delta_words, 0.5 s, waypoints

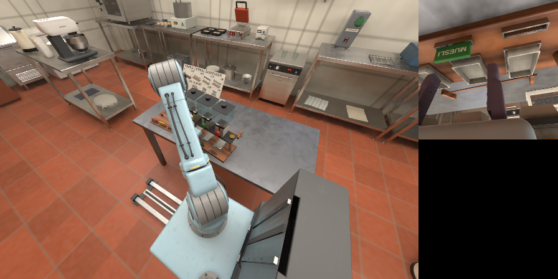R -106 685 631, 18 96 22, -78 0 63, 66. Base. Camera 778, 0 76 65, 100 0 0

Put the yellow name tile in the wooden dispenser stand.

R left 1 tipaway 0 B613501499
